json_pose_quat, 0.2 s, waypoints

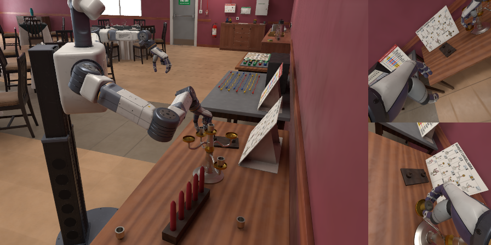R 571 -59 179, -1 0 -100, 94 35 0, 23, tips 15 28 124, 24 66 125, 6 65 125, -10 41 57, -21 41 52. L 429 400 373, 0 0 -100, -91 42 0, 55, tips 15 -12 125, 24 -82 125, 6 -82 126, -10 -40 66, -21 -39 59. Base. Camera 223 -1291 769, 19 90 -40, 98 -20 2
{"right": {"position": [0.571, -0.059, 0.179], "rotation": [0.003, -0.570, -0.821, 0.000], "gripper": 0.023, "thumb": [0.015, 0.028, 0.124], "index": [0.024, 0.066, 0.125], "middle": [0.006, 0.065, 0.125], "ring": [-0.010, 0.041, 0.057], "little": [-0.021, 0.041, 0.052]}, "left": {"position": [0.429, 0.400, 0.373], "rotation": [0.000, -0.536, 0.844, 0.001], "gripper": 0.055, "thumb": [0.015, -0.012, 0.125], "index": [0.024, -0.082, 0.125], "middle": [0.006, -0.082, 0.126], "ring": [-0.010, -0.040, 0.066], "little": [-0.021, -0.039, 0.059]}, "base": [0.000, 0.000, 0.000]}

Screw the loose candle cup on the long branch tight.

{"right": {"position": [0.572, -0.058, 0.178], "rotation": [-0.001, -0.749, -0.662, 0.002], "gripper": 0.007, "thumb": [0.017, 0.041, 0.120], "index": [0.023, 0.060, 0.123], "middle": [0.006, 0.060, 0.124], "ring": [-0.011, 0.042, 0.057]}, "left": {"little": [-0.022, -0.039, 0.059]}}
